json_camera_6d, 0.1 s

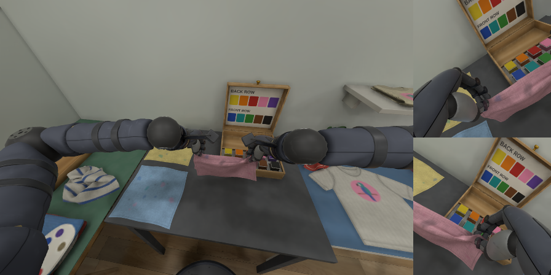R 158 76 488, -15 69 71, 10 -70 70, 0, tips 17 45 122, 24 58 125, 8 57 124, -10 43 56, -22 42 51. L -26 59 507, 16 72 67, -19 69 -69, 0, tips 16 -47 122, 24 -57 125, 6 -56 124, -10 -43 56, -22 -42 51. Base. Head 5 42. Camera 1370, 0 -74 -67
{"right": {"position": [0.158, 0.076, 0.488], "rotation": [-0.984, -0.175, -0.040, 0.097, -0.704, 0.703], "gripper": 0.000, "thumb": [0.017, 0.045, 0.122], "index": [0.024, 0.058, 0.125], "middle": [0.008, 0.057, 0.124], "ring": [-0.010, 0.043, 0.056], "little": [-0.022, 0.042, 0.051]}, "left": {"position": [-0.026, 0.059, 0.507], "rotation": [0.967, 0.018, -0.253, -0.194, 0.693, -0.694], "gripper": 0.000, "thumb": [0.016, -0.047, 0.122], "index": [0.024, -0.057, 0.125], "middle": [0.006, -0.056, 0.124], "ring": [-0.010, -0.043, 0.056], "little": [-0.022, -0.042, 0.051]}, "base": [0.000, 0.000, 0.000], "head": [0.088, 0.731]}

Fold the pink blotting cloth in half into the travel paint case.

{"right": {"position": [0.159, 0.076, 0.488], "rotation": [-0.984, -0.175, -0.039, 0.097, -0.704, 0.703], "gripper": 0.000, "thumb": [0.020, 0.071, 0.108], "index": [0.020, 0.040, 0.118], "middle": [0.005, 0.044, 0.117], "ring": [-0.010, 0.043, 0.056], "little": [-0.022, 0.042, 0.051]}, "left": {"position": [-0.026, 0.059, 0.507], "rotation": [0.967, 0.018, -0.252, -0.194, 0.693, -0.694], "gripper": 0.000, "thumb": [0.016, -0.054, 0.118], "index": [0.022, -0.050, 0.123], "middle": [0.006, -0.053, 0.122], "ring": [-0.010, -0.043, 0.055], "little": [-0.022, -0.042, 0.051]}, "base": [0.000, 0.000, 0.000], "head": [0.090, 0.732]}
